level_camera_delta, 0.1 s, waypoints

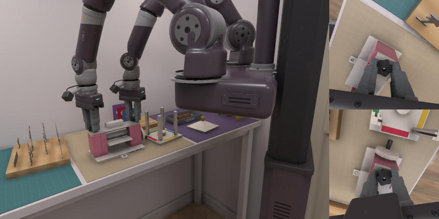R -133 265 832, 0 100 0, 91 0 -42, 27. L -269 264 736, 0 100 0, -82 0 58, 27. Base. Camera 388, -1 27 96, 100 3 0

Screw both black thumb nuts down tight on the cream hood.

R500499501500595500473 L500500499500595501473 B500500500
